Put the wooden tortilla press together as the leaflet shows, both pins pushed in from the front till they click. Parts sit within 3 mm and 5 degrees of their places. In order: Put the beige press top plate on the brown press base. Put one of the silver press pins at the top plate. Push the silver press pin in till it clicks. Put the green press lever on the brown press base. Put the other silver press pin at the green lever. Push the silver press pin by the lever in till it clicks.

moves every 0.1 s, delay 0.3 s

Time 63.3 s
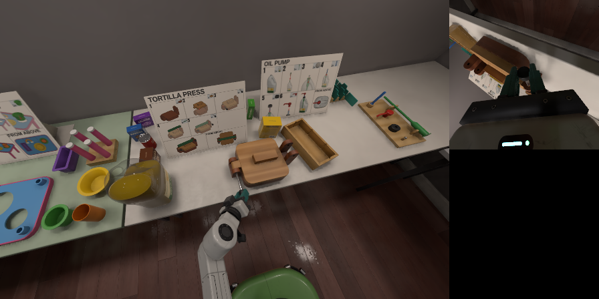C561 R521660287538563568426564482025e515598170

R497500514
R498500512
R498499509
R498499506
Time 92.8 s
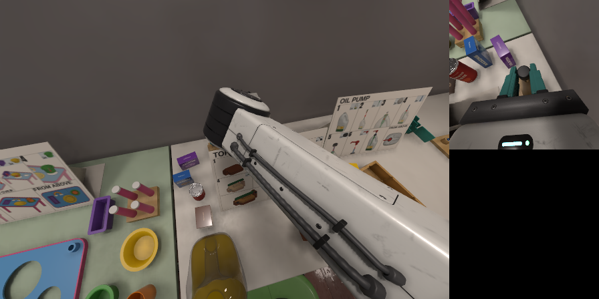C561 R487647342418557497497500600025e507554292

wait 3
Re496505495
Re493509491
R500496500
R500483500
R501470500501500499500
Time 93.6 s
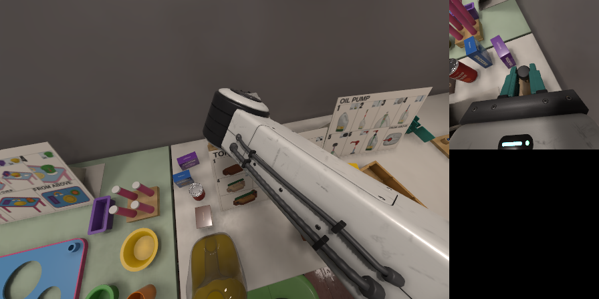C561 R487648342418558497497500600025e505557291

R501458499503498497500
R505453497506495494500
R516451492511490487500
R525453486516484480500
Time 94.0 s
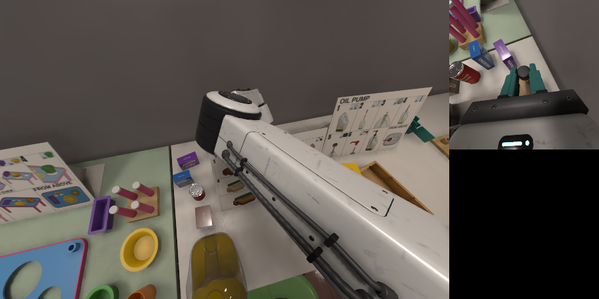C561 R487639342419558498497499600025e499549289

R531457483518481477500
R534463481517479477500
R536467481514477476500
R537468480512476476500
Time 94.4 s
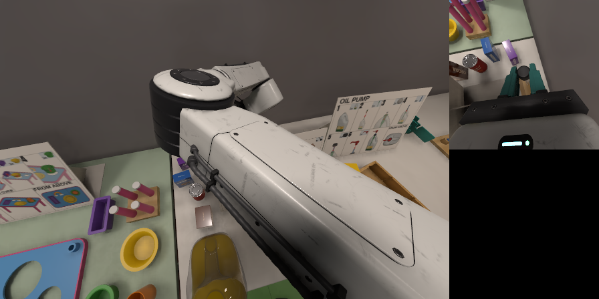C561 R495619338434575498478483596025e486538278

R539468479510475476500e484507475
R541466479509474476500e487505478
R542463478506475477500e490503482
R540462479503478480500e493500488
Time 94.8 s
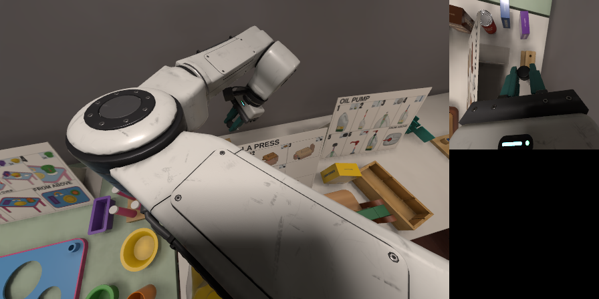C561 R512603328467595499438479575025e477539267

R531468483501486487500
R520477489500494494500
R509488495500498498500
hold
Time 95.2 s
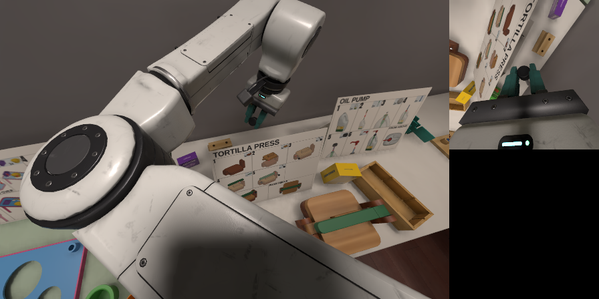C561 R527589321493600500416494553025e474538261

hold
R501500500
Re501508500
Re502515500
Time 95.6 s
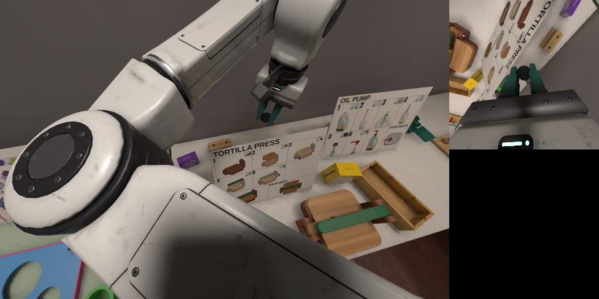C561 R530584319496600499414497551025e474537262

hold
hold
hold
B499499500
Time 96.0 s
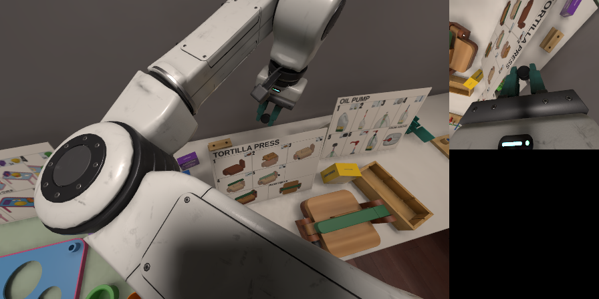C561 R530585319496600500414497551025e475542262

B496496500
B491492500
B486487500
B481482500
B476478500
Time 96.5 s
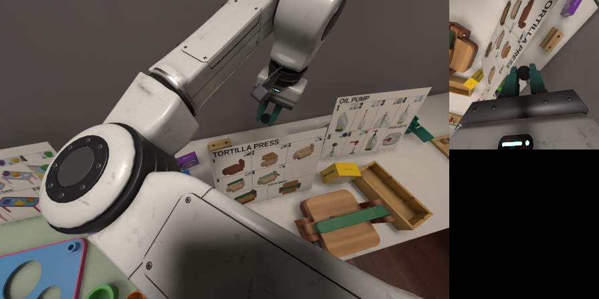C561 R530585319496600500414497551025e476542261

B472474500
B468471500
B464468500
B462464500
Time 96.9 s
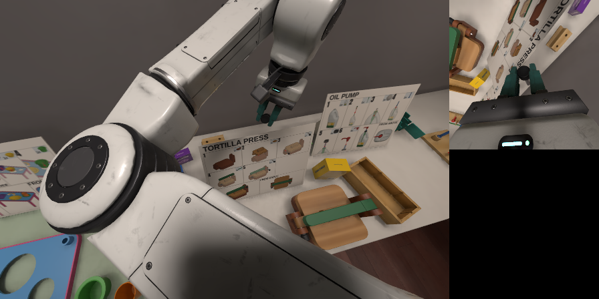C561 R530585319496600500414497551025e477542261

B460462499
B457461499
B456460500
B456459500
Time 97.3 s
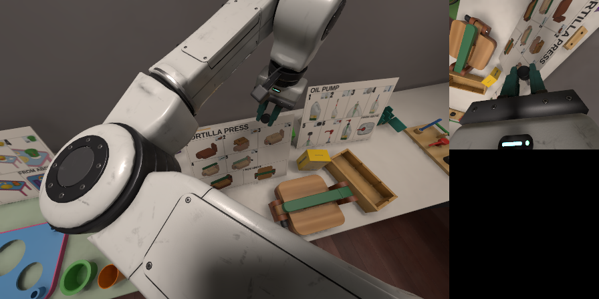C561 R530585319496600500414497551025e478542260

B456459500
B457460500
B458462500
B460463500
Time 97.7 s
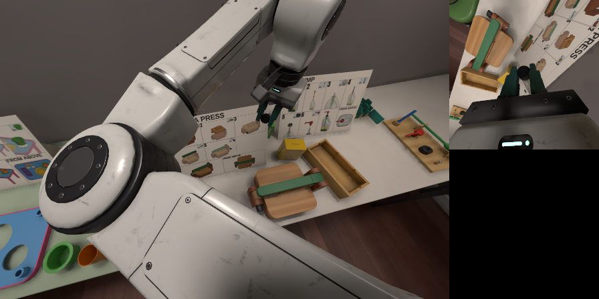C561 R530585319496600500414497551025e478542260

B463466499
B466469499
B470472500
B474476500
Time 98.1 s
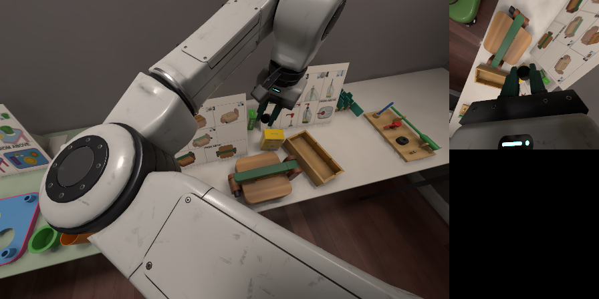C561 R530585319496600500414496551025e475542262

B479480500
B483484500
B488489500
B494494500
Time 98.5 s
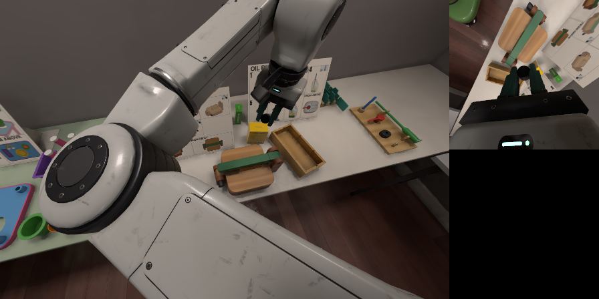C561 R530585319496600500414496551025e476542261

hold
hold
hold
R503512496502497499500e495498492
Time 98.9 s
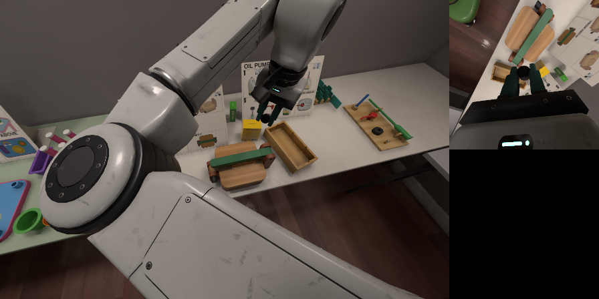C561 R530585319496600500414496551025e475542262

R505527491505494497500e492505483
R507543482510487493500e489530464
R510552476515481489500e490553445
R513555472517478485500e497566428
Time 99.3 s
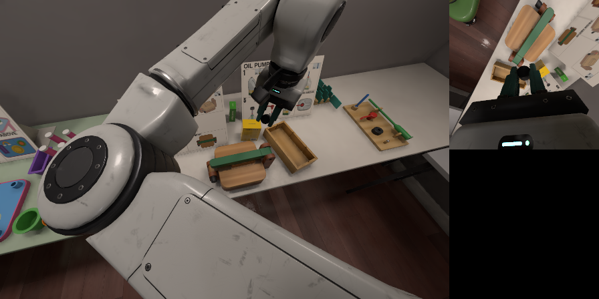C561 R531589318496600501412496548025e474542259

R515553471517477482500e507568415
R516549473517477480500e517560409
R518545474516477479500e517535413
R521546473514478477500e521521417
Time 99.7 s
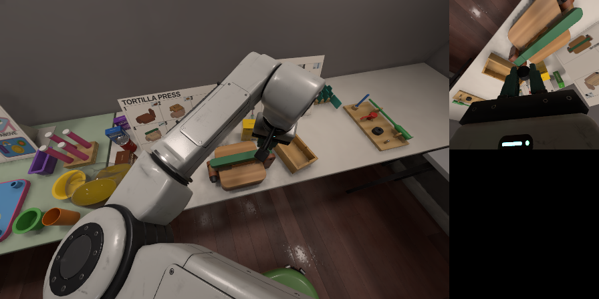C561 R535611307511597523403505522025e472568230

R524547472513480476500e534523417
R532546474512482475500e544526427
R537542478510484476500
R529530492506489482500
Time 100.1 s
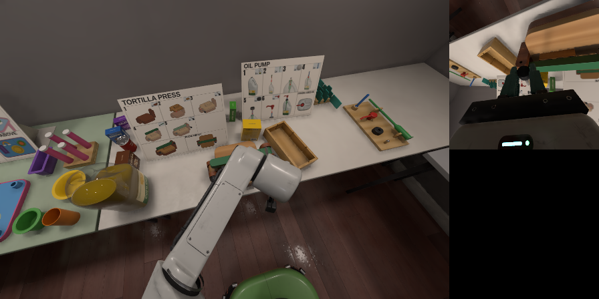C561 R544631296527582551406535494025e483582194

R515516507503494489500
R505507510501498495500
R501503505
R499501501
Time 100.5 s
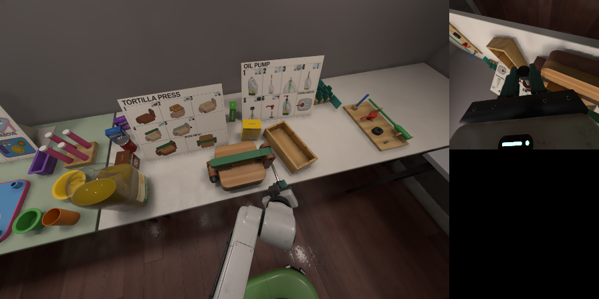C561 R557645291537564567423562483025e496590181

hold
R499500500
hold
hold
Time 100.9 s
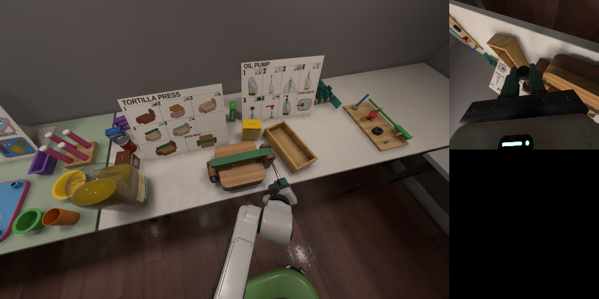C561 R557647293538563568425564482025e496591182

hold
R499499503501499500500
R498499506
R498499508
R498499509
R498500511
R497500512
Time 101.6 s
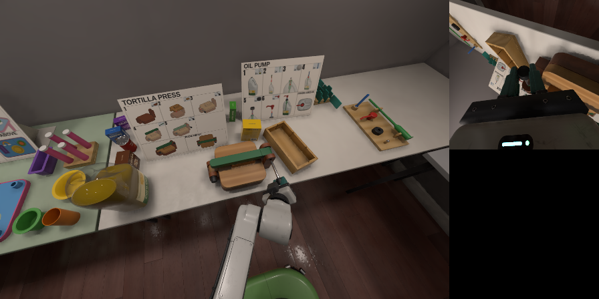C561 R556647295537562569425564482025e496591184

R497500514
R496499515
R497499514
R497499511
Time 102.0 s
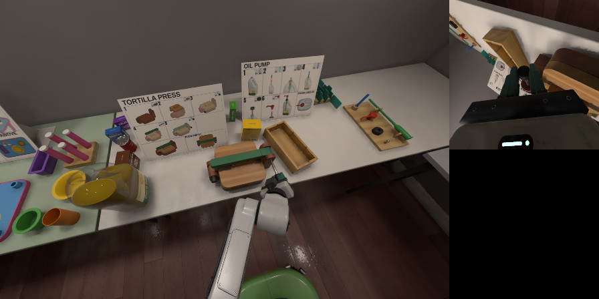C561 R555647300538562569425564482025e496593188

hold
R499500503
hold
hold
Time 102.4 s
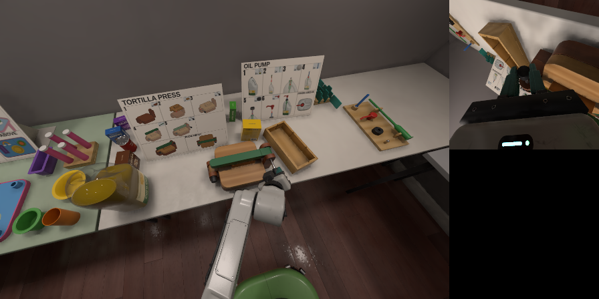C561 R554646305538563568425564482025e495594192

R500499500500499500510
R500499500500499500509
hold
hold
R500500500
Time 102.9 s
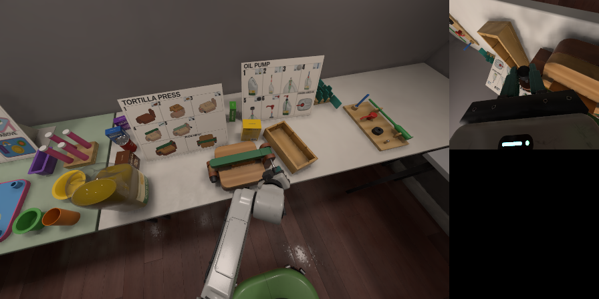C561 R554646305537563569426564482025e495595192

hold
R499499499500500500540
R496493492500501500540
R492486486500502503540
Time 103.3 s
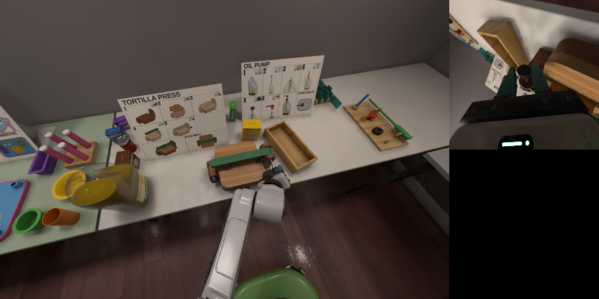C561 R554646305537562569426564482034e496595192

R493486488501508513540e492489494
R496490496501515523540e489493510
R499493502501520528540e484494526
R500494504500523530540
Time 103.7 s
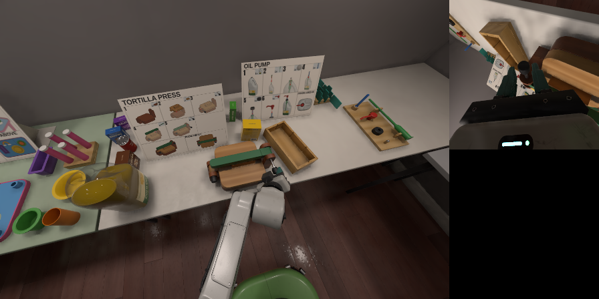C561 R552642301535566566417555489048e493591189

R500495505499524530533
R500495505499525529500
R500496505498526527500
R500496505496527526500
